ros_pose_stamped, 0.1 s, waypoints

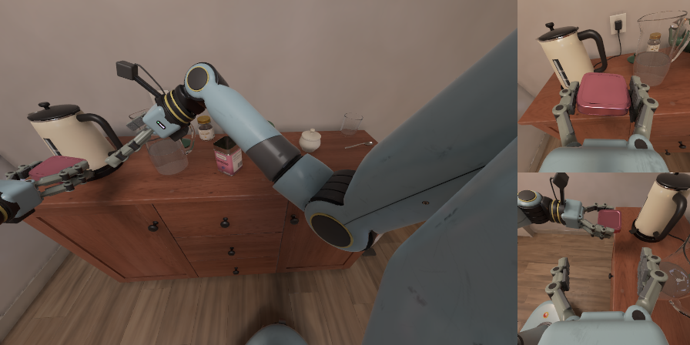R 565 -108 1017, 56 68 -48, 77 -63 1, 104. L 697 10 956, 73 -66 -19, -69 -70 -20, 80. Camera 128 -63 1221, 50 -56 -66, -75 -67 0
right_pose: {position: {x: 0.5648, y: -0.1080, z: 1.0166}, orientation: {x: -0.775, y: -0.369, z: -0.465, w: 0.216}}
right_gripper: {position: 0.1040}
left_pose: {position: {x: 0.6973, y: 0.0105, z: 0.9562}, orientation: {x: 0.688, y: -0.352, z: 0.613, w: 0.165}}
left_gripper: {position: 0.0797}

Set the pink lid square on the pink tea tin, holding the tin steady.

right_pose: {position: {x: 0.5411, y: -0.1342, z: 1.0185}, orientation: {x: -0.754, y: -0.349, z: -0.510, w: 0.224}}
left_pose: {position: {x: 0.6835, y: 0.0134, z: 0.9629}, orientation: {x: 0.676, y: -0.377, z: 0.602, w: 0.197}}
left_gripper: {position: 0.0694}
